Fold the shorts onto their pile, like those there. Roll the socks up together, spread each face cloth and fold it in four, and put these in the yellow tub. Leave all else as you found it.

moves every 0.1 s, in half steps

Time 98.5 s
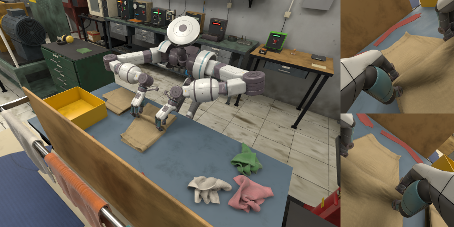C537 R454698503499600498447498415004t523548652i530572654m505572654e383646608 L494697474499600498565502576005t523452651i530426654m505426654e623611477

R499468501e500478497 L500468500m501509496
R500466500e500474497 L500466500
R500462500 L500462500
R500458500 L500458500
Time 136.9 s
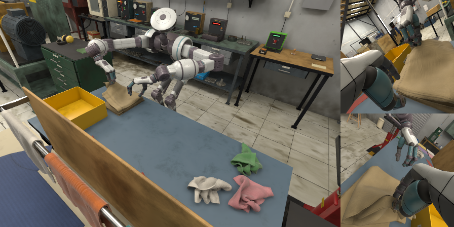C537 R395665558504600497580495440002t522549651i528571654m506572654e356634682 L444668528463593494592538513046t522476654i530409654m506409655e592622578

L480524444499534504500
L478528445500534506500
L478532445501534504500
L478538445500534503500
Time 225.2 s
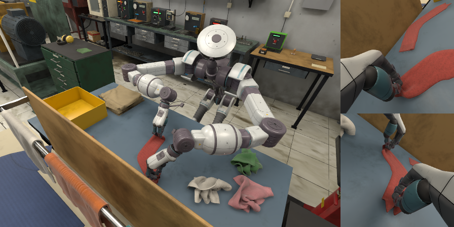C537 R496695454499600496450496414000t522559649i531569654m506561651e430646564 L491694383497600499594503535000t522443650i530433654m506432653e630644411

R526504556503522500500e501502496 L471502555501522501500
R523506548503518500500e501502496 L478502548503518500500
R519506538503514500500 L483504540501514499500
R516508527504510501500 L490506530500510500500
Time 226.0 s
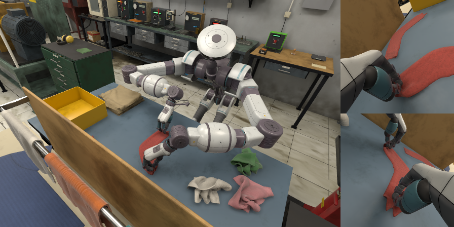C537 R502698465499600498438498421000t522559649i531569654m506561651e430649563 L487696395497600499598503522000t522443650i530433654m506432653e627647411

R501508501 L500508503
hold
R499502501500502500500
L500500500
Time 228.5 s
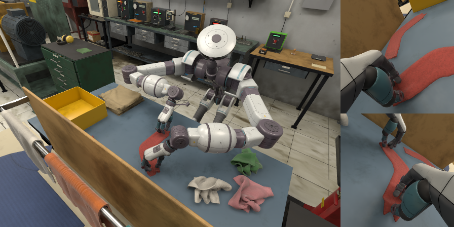C537 R502698465499600498438498422020t521538653i530578654m505578654e430649563 L487697395497600500598503522021t521463653i530422654m506422654e627647411

R499478499t500498500i500502500m500502500 L499476499t501501500i500498500m500498500
R499474496t500497500i500503500m500503500e499480496 L499474499t500503500i500497500m500497500
R497476494 L499480499t500502500i500499500
R494480494t501498500i500502500m500502500 L500484497t500502500i500498500m500498500
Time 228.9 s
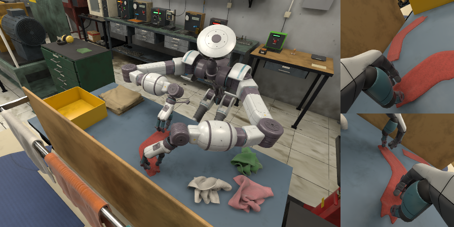C537 R501693465499600498438498422027t521534653i530581654m505582654e430646562 L487692395497600500598503522026t521465653i530419654m506419654e627645411

R491484494500498500500 L497484497500498500500
R487486496500496500500t500499500i500501500m500501500 L494486497t500501500
R483486494500496500500t500498500i500501500m500501500 L493488499499496499500t500501500i500499500m500499500
R477486495500496500500 L491490497499494499500
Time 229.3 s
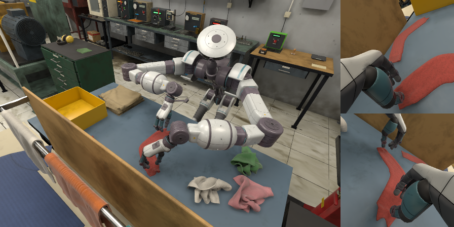C537 R499691464499600498439498421029t521533653i530583654m505583654e430644564 L486689394497600500597503523028t521466653i530418654m506417654e626644411

R474486492500494500500i500502500m500501500 L490490499500494500500t500501500m500499500e492486500
R467488490500492500500 L489490497500494500500t500501500
R463488492500492500500t500499500m500502500 L487488499500492500500t500501500i500499500
R458488492500490500500 L484490499500490500500
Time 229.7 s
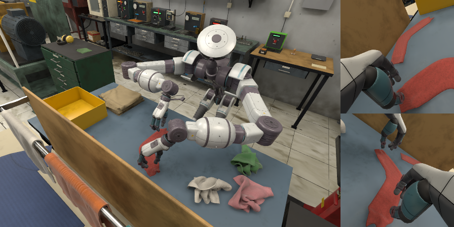C537 R493688462498600499443498418032t521532653i530585654m505584654e428643569 L484687394497600499596503528030t521467653i530417654m506416654e624642411

R453486490497488500500t500499500i500501500e492490542 L483490497500488500500t500501500m500499500
R449486489497486500500e492490545 L483490497500486500500
R446488489499486499500t500499500e493492544 L482490499500486500500i500499500
R441488489500486500500 L480490497500486500500
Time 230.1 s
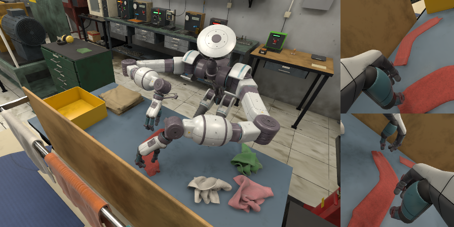C537 R483685460499600498451498413034t521531653i530586654m505585654e427641577 L480685393497600500593503536032t521468653i530416654m506416654e620640411

R436490488500484500500t500498500i500501500m500501500 L477492497500484500500t500501500
R432490486499482499500 L476492496497482500500
R426490486499482499500m500502500 L475492497497480500500m500499500
R422490488497480500500i500501500 L473492499499480499500
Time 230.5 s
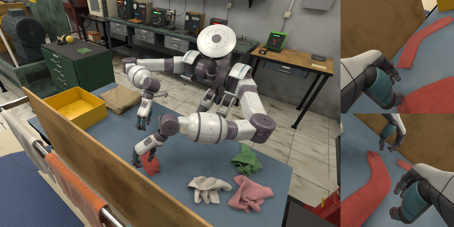C537 R470683457499600498462498408037t521529653i530586654m505587654e426641585 L476683393498600499588503547033t521469653i530415654m506415654e615639412

R419490485497478500500t500499500e497494537 L472492497500480500500t501501500i500499500
R415492484497478500500e499492530 L472494497500478500500
R412492484500478500500t500499500i500501500 L469496497499476501500
R407492484500476500500 L467496499497476500500
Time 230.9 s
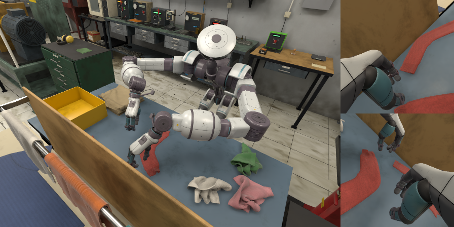C537 R455682454499600498474498403038t521529653i530587654m505588654e426640591 L471682392498600499581502559035t522469653i530414654m506415654e607637413

R404492484499474499500t500499500i500501500m501501500 L466496497499474499500t500501500m500499500e453484510
R398494484497472500500 L466494497499474499500
R397494482499472501500t500498500i500501500m500501500 L465494496500472500500i500499500
R391494480499472501500m500501500e501502479 L463496497500472500500
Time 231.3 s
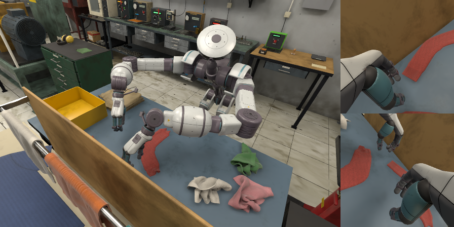C537 R433680451500600498496498400040t521528653i530588654m506588654e426641591 L463681392498600499567502574036t521470653i530414654m506414654e598634416

R390496478499472501500i500501500m500501500 L462498496497470500500t500501500m500499500
R385496480499470501500 L460498498497470500500
R384498481499468501500i500501500m500501500 L459498499497470500500
R391498480499472501500 L460498498500472500500
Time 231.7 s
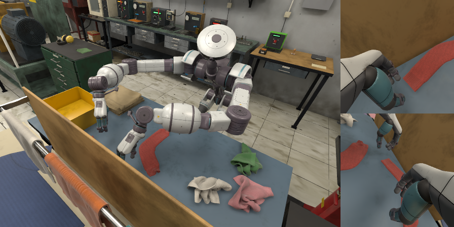C537 R410679446501600497517497401043t521527653i530589654m506590654e426643582 L455680391498600498550502586037t521471653i530413654m506413654e586633420

R404500481500476503500 L466500497499476499500
R428500485500482503500e509492439 L475500497499482499500
R449500489501486501500 L483498500497486500500
R473498496 L492498500
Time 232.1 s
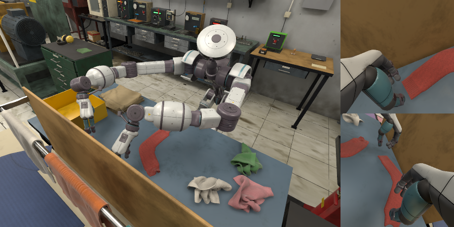C537 R394679443502600497531497405043t521527653i530590654m506590654e428642570 L450681391499600498538502593037t521471653i530413654m506413654e576633424

R490498499
R500498500500500503500 L501500499500500500500
hold
hold
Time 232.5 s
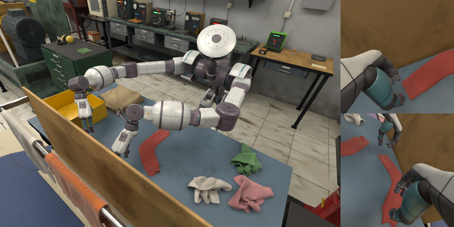C537 R393679443501600497532497405043t521527653i530590654m506590654e429642568 L449680391499600498537503593037t521471653i530413654m506413654e576633424

hold
Re499480507
Re497464506 Le497492500
Re497456506
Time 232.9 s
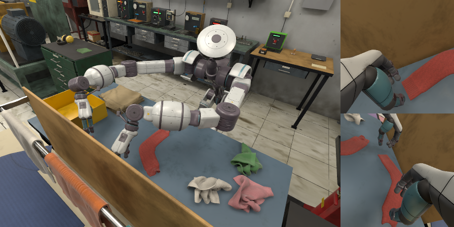C537 R393679443501600498532498405043t521527653i530590654m506590654e428639569 L449681391499600498537503593037t521471653i530413654m506413654e576632424

Re499460504
Re500460508
R499500499e501460504
Re503462503
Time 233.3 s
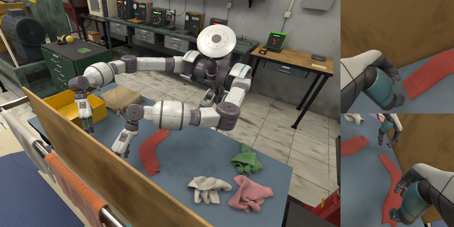C537 R393679443501600498532498405043t521527653i530590654m506590654e428631570 L449681391499600498537503593037t521471653i530413654m506413654e576632424

Re503466500
L500500500
hold
hold
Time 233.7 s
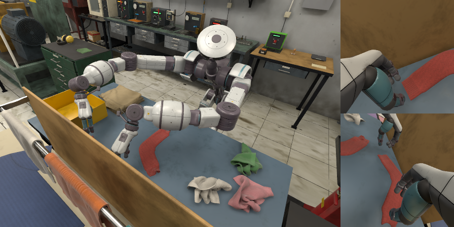C537 R393679443501600498532498405043t521527653i530590654m506590654e429626570 L449680391499600498537503593037t521471653i530413654m506413654e576632424

hold
R496510496 L494508497500498500500
R490522490500498500500 L489518494500496500500
R484536485500496500500e505516469 L482530493500494500500
R480544480500494500500e510520465 L476536493500494500500
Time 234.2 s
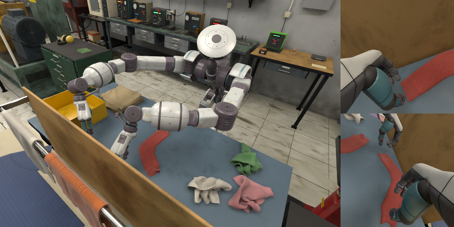C537 R392683442501600498533497406043t521527653i530590654m506590654e429628567 L447683390499600498535503594037t521471653i530413654m506413654e573634426

R480546480e508524458 L476538493500494500500
R481546482500496500500e511524460 L479540493500494500500
R486540486499496501500 L482536493
R490536487 L486532494499496501500
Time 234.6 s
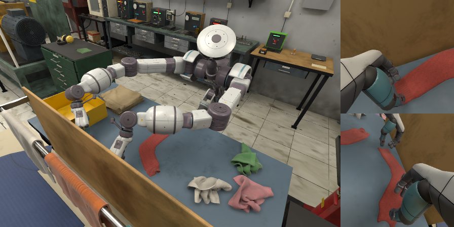C537 R388692438501600497536497407043t521527653i530590654m506590654e431633559 L443691388499600498531502595037t521471653i530413654m506413654e567637429

R494532494 L494528497
R497528497 L497526500
R500522500 L501522499
R501520499 L500518500
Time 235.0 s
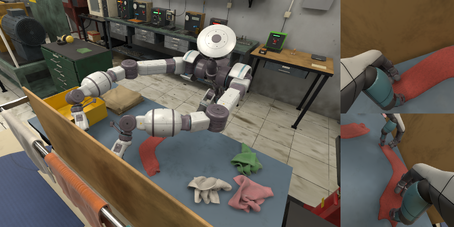C537 R387697437501600497536497407043t521527653i530590654m506590654e431636557 L442696388499600498530503595037t521471653i530413654m506413654e566640430

R500518500 L500516500
R500512500 L500514500
R500506500
R500502500 L500504500
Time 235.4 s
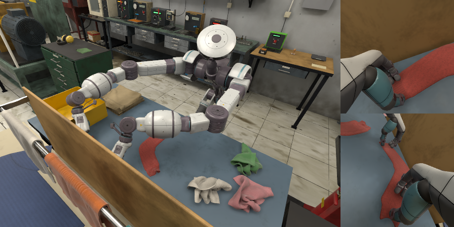C537 R387700437501600497536497407043t521527653i530590654m506590654e432638557 L442699388499600498530503595037t521471653i530413654m506413654e566642430

R500502500 Li500499500
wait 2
R500502500 L500504500
R500504497t501507499i500496499m500498499 L500506500t501493499i500504499m500502499
R501504496t502516497i499490498m500494498 Lt501483497i500510498m500506499
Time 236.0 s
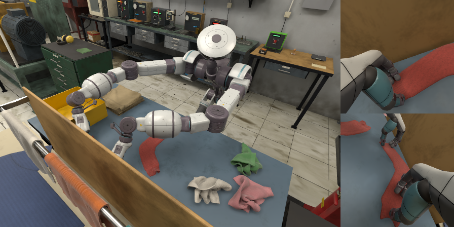C537 R387701437501600497536497407041t521528653i530589654m506590654e432638557 L442699388499600498530503595036t521470653i530414654m506413654e566642430

Rt503526494i499484497m500491498 Lt502474493i499516496m500509497
R501502496t502523494i500485497m500491498 Lt502476492i499515496m500509497
R500500494t501516495i500488497m500492498 Lt502484495i500511497m500507498
R503500494t500509498i500492498m500493499 Lt501492498i500507499m500505500
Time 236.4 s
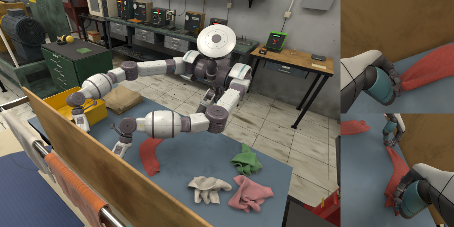C537 R388701436501600497536497407001t524554647i530572651m506579652e432638556 L442699388499600498530503595000t523446647i529427651m506424651e566642430

R503500494i500493499m500494500 Lt501492498i500509498m500505500
R501500496t501507498i500492498m500495500 Lt501491497i500510497m500505500
R500500494t501508498i500491498m500495500 Lt501490497i500511497m500504500
R501500496t501507498 Lt501491497
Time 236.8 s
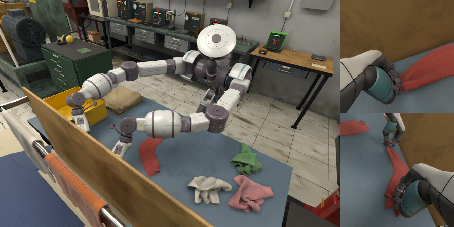C537 R388701435501600497536497407000t523555648i530571652m506572651e432638555 L442699388499600498530503595000t523446648i530428652m506429651e566642430

R501502496t501508498i499490497m500497500 Lt501489496i499512496m500503499
R501500496m500497500 Lt501489496m500504499
R501500493t501510496i500488496m500497499 Lt501488496i500513496
R501500493t502512495i500487496m500496499 Lt501486494i500515495m501504499
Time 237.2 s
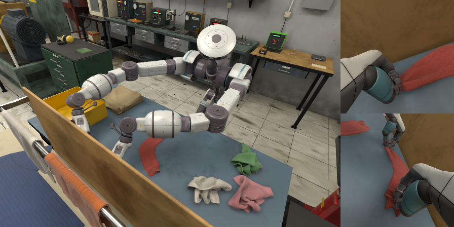C537 R388701434501600497536497407000t522555649i529570652m506569652e432638554 L442699388499600498530503595000t523446649i529428653m506431651e566642430

R503502494t502512495i500489496 Lt502485494i500516495
R503502494t502513495i499489496m500496499 Lt502484493i499516494m500504499
Rt502514494i499488495 Lm500504499
R501500496t503515494i499487495m501496499 Lt502483493i499516494m500504499
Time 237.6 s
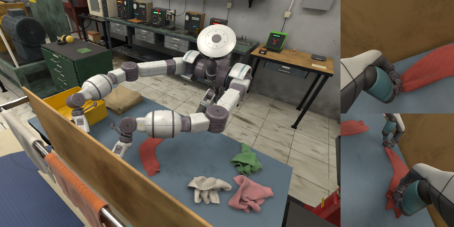C537 R389701433501600497536497407000t521556649i529568653m506567652e433639553 L442699388498600497530503595000t523446649i529429654m506433652e566642430

Rm501495499 Li500517494
Lm500504498
R500502497t503516493i500485494m500495498 Lt502482493m500505498
Li500517493
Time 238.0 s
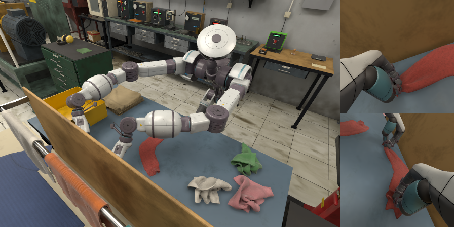C537 R389701433501600497536497407000t521556649i529568653m506567653e433639553 L442699388498600497530503595000t522446650i530429654m506434652e566642430

Rt503517493 Li500518493
Rm500495498 Lt502481492m501505498
hold
Ri500484494 Li498514494
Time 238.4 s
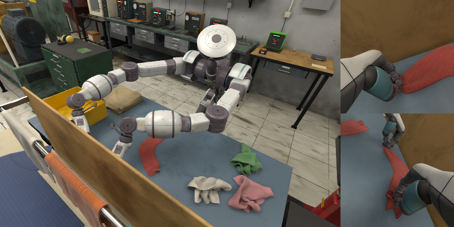C537 R389701433501600497536497407000t521557649i530568653m506566653e433639553 L442699388499600497530503595000t523443649i531433653m506434652e566642430

hold
Rm501494497 Lm500506498
R499502501t503517492
Li499516493
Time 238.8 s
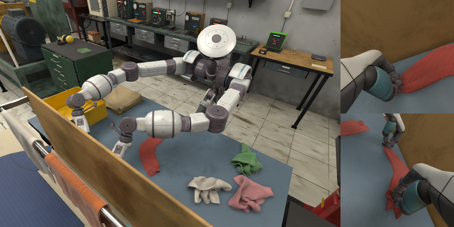C537 R389701433501600497536497407000t522557649i532567654m506566653e433639553 L442699388498600497530503595000t521443649i530432654m506435653e566642430

hold
hold
R499498499 L500502500
R500496500 L501498501
R500490500e501486499 L503492503e501488496
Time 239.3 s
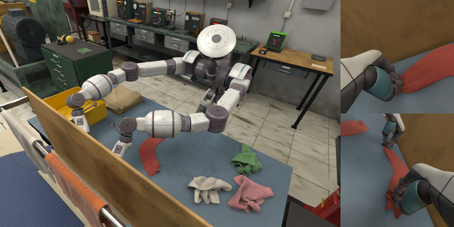C537 R389701433501600497536497407000t522557649i532567654m506566653e433638553 L442699388499600498530503595000t521443649i530432654m506435653e566642430

R501486501 L504486504
R504476504 L504480504
R507476507 L503478506
R504472507 L503472506
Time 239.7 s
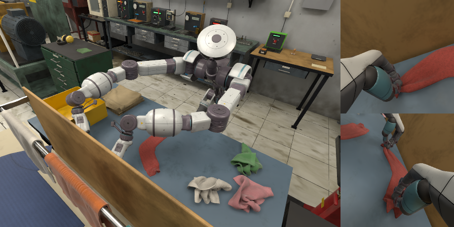C537 R389697433501600497537497407000t522557649i532567654m506566653e432635555 L443696389499600497530503595000t521443649i530432654m506435653e567640429

R506470508 L503470506
R514462511501502499500 L508464500501504499500
R524456513501506499500 L513458498501508499500
R537448514500512500500e485460550 L518446493500512500500e527470484
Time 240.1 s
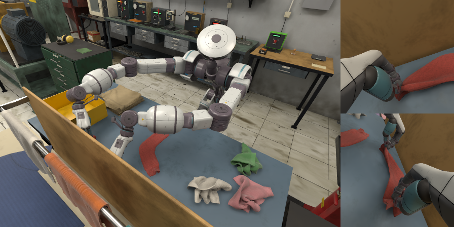C537 R391691435501600498536497407000t522557649i532567654m506566653e431632559 L444690389499600498532502595000t521443649i530432654m506435653e569636428

R545442517500516500500e486454562 L521442490500514500500e534468483
R557436519499518499500e489452565 L525436486500518500500e539468480
R561438521499520499500e492452565 L527440487500520500500e542474480
R565442522499522499500 L527442484500522500500
